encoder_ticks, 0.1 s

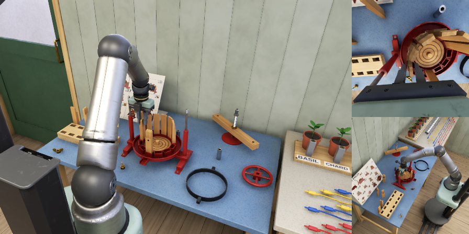R joints -15 36 2 95 -1 50 18, 568 160 173, 0 0 -100, 0 -100 0, 22. Torso joints 504. Base. Camera -349 -397 832, 79 33 -51, 40 -92 2
1872,2455,2069,3124,2033,2612,2251,22,504,0,0,2048

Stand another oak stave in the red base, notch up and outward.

1872,2452,2069,3123,2033,2616,2251,22,504,0,0,2048
